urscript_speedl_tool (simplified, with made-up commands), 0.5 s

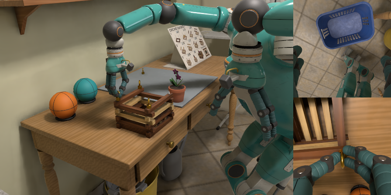R -124 364 926, 0 100 1, -60 1 -80, 1, tips 0 -9 144, 12 9 145, -12 9 145. L 203 295 538, 0 100 0, -62 0 79, 126, tips 0 75 145, 12 -74 147, -12 -74 147. Base. Camera 514, -2 39 92, 100 5 0

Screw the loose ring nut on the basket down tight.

right: speedl(in_tool([-0.007, 0.010, 0.000, 0.00, -0.01, 2.24]), a=5)
right: rq_move(255)
right: set_thumb([0.000, 0.000, 0.002])
right: set_index([0.000, 0.000, 0.002])
right: set_middle([0.000, -0.002, 0.001])
left: speedl(in_tool([0.000, 0.000, 0.000, 0.00, 0.00, 0.00]), a=5)
left: rq_move(0)
left: set_thumb([0.000, 0.000, 0.000])
left: set_index([0.000, 0.000, 0.000])
left: set_middle([0.000, 0.000, 0.000])
set_base([0.000, 0.000, 0.000])
